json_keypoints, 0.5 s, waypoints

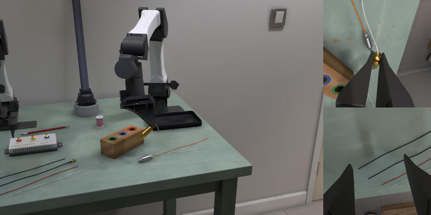R 397 -296 114, -4 3 -100, -1 100 3, 75. L 441 160 116, 36 1 -93, 93 -8 36, 12. Camera 1501 -143 590, -89 28 -36, 30 95 0
{"right": {"points": [402.3, -299.1, 234.1, 398.1, -343.3, 112.9, 396.8, -248.3, 115.5]}, "left": {"points": [397.6, 158.8, 227.9, 456.0, 158.3, 121.9, 426.6, 160.9, 110.4]}}

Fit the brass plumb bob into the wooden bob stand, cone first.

{"left": {"points": [314.4, 85.4, 249.9, 384.9, 113.7, 156.0, 363.2, 127.3, 147.7]}}
